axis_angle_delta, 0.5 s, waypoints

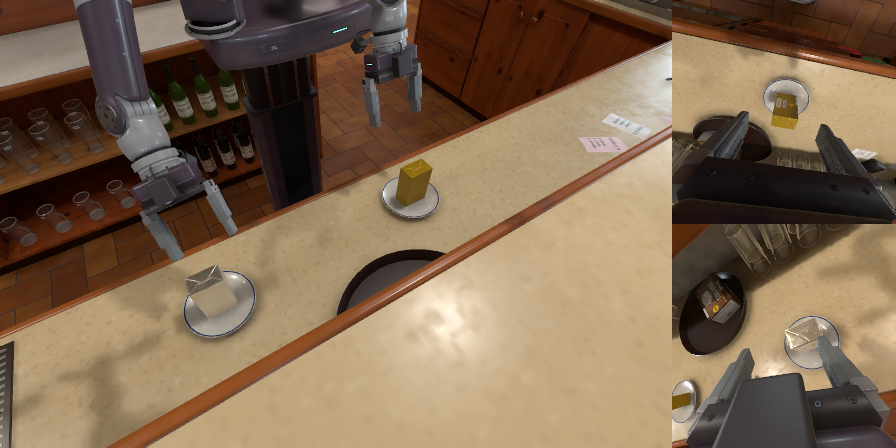R 475 -392 160, 68 7 -73, -17 -96 -24, 92. L 394 60 198, 33 0 -94, 0 100 0, 94. Camera 864 -348 606, -54 29 -79, 50 86 -2

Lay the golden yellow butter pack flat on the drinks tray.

right position: -2.2 -3.1 -2.9; rotation: -0.83 -0.03 0.56 17.0
left position: 3.4 1.2 -7.1; rotation: 0.03 -1.00 0.00 15.3
